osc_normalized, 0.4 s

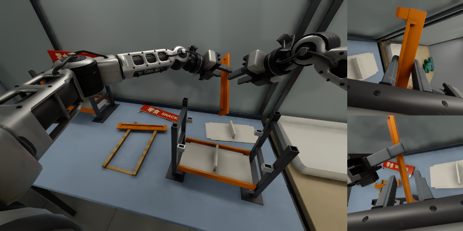R 626 25 335, 48 61 -63, 45 -79 -42, 34. L 686 68 327, 59 -74 -33, -30 -58 76, 26. Base. Head 24 39. Camera 118 35 545, 70 32 -63, 41 -91 0

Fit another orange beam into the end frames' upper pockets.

[0.103, 0.131, -0.129, 0.000, 0.000, 0.000, 0.38, 0.000, 0.000, 0.000, 0.000, 0.000, 0.000, 0.72, 0.000, 0.000, 0.000, 0.000, 0.000]
